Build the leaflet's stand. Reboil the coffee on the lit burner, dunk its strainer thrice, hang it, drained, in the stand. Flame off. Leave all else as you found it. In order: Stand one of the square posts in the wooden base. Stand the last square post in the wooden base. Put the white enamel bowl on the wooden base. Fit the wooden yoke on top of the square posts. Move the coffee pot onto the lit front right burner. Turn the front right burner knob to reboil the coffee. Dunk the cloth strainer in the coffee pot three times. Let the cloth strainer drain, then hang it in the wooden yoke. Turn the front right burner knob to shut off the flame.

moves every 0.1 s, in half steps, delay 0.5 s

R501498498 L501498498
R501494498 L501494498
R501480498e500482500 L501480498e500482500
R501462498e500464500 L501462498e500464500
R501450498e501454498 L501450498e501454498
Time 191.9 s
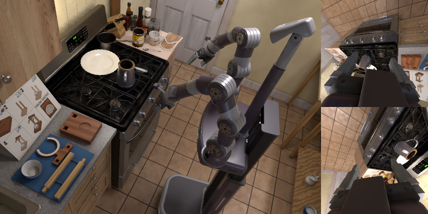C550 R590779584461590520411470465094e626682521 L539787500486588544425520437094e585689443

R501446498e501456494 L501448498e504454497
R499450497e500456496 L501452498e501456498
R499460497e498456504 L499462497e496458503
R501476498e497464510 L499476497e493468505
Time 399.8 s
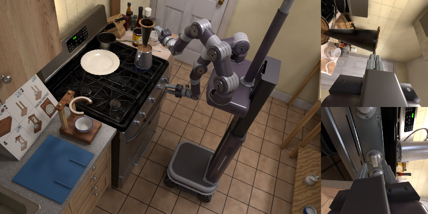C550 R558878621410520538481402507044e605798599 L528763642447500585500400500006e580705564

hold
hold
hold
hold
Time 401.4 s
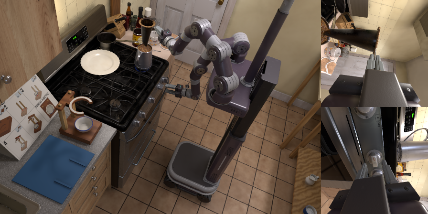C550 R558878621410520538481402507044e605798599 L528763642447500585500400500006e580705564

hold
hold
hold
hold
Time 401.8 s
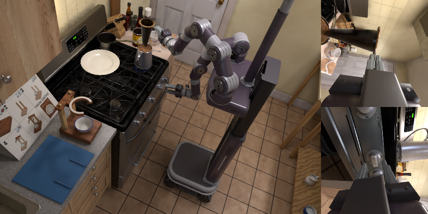C550 R558878621410520538481402507044e605798599 L528763642447500585500400500006e580705564

hold
hold
hold
hold
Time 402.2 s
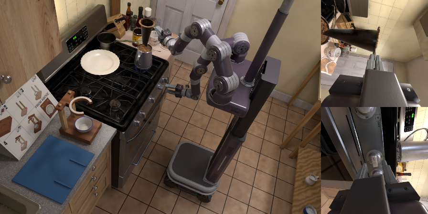C550 R558878621410520538481402507044e605798599 L528763642447500585500400500006e580705564

hold
hold
hold
hold
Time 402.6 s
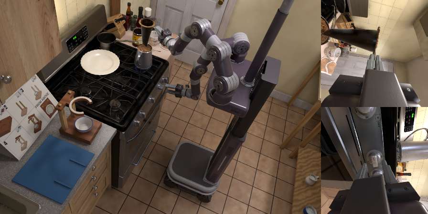C550 R558878621410520538481402507044e605798599 L528763642447500585500400500006e580705564

hold
hold
hold
hold
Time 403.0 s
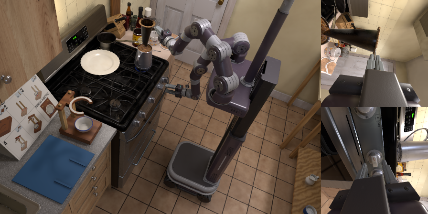C550 R558878621410520538481402507044e605798599 L528763642447500585500400500006e580705564

hold
hold
hold
hold
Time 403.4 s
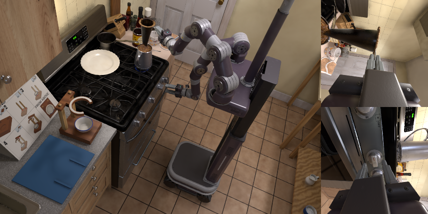C550 R558878621410520538481402507044e605798599 L528763642447500585500400500006e580705564

hold
hold
hold
hold
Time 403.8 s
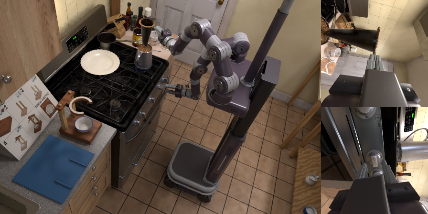C550 R558878621410520538481402507044e605798599 L528763642447500585500400500006e580705564

hold
hold
hold
hold
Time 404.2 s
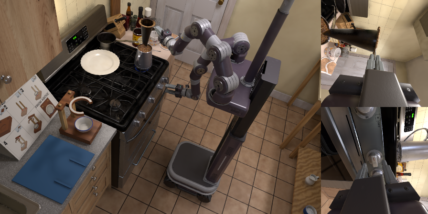C550 R558878621410520538481402507044e605798599 L528763642447500585500400500006e580705564

hold
hold
hold
hold
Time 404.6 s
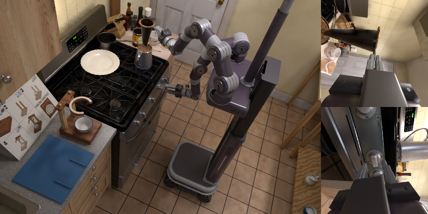C550 R558878621410520538481402507044e605798599 L528763642447500585500400500006e580705564

hold
hold
hold
hold
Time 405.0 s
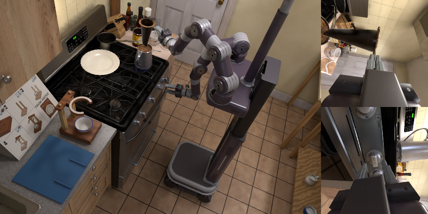C550 R558878621410520538481402507044e605798599 L528763642447500585500400500006e580705564

hold
hold
hold
hold
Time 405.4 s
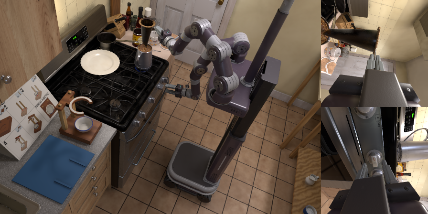C550 R558878621410520538481402507044e605798599 L528763642447500585500400500006e580705564

hold
hold
hold
hold
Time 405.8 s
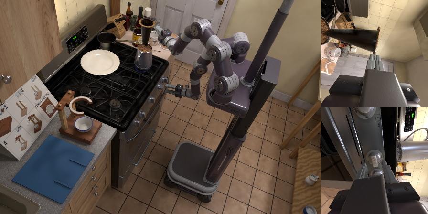C550 R558878621410520538481402507044e605798599 L528763642447500585500400500006e580705564

hold
hold
hold
hold
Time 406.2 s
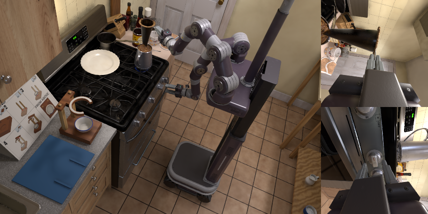C550 R558878621410520538481402507044e605798599 L528763642447500585500400500006e580705564

hold
hold
hold
hold
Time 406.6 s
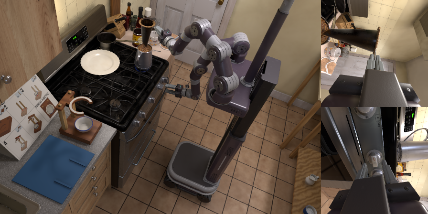C550 R558878621410520538481402507044e605798599 L528763642447500585500400500006e580705564

hold
hold
hold
hold
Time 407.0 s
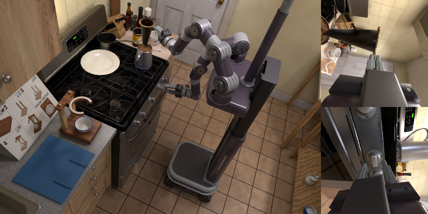C550 R558878621410520538481402507044e605798599 L528763642447500585500400500006e580705564

hold
hold
hold
hold
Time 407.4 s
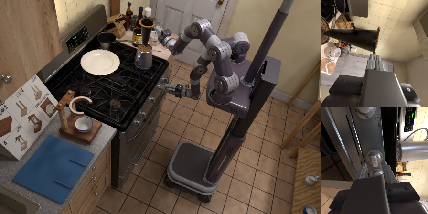C550 R558878621410520538481402507044e605798599 L528763642447500585500400500006e580705564

hold
hold
hold
hold
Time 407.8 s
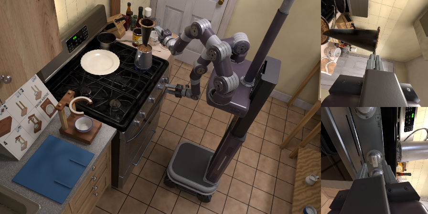C550 R558878621410520538481402507044e605798599 L528763642447500585500400500006e580705564

hold
hold
hold
hold
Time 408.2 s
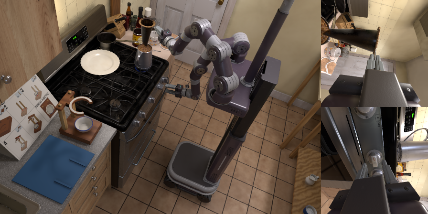C550 R558878621410520538481402507044e605798599 L528763642447500585500400500006e580705564

hold
hold
hold
hold
